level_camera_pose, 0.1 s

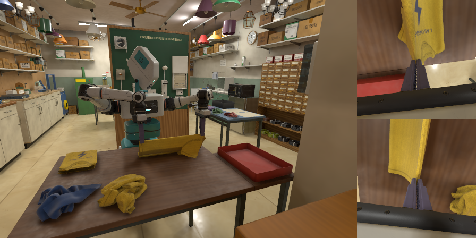R -214 372 974, 1 100 0, 34 0 -94, 4. L 157 371 1109, 1 100 -1, -33 1 94, 3. Base. Camera 1306, 0 24 97, 100 0 0
R447593494501600500534500406004 L539593527501600499467501594003 B500500500

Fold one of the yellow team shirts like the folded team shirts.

R445590498500600500534500406000 L538589531501600500467500594000
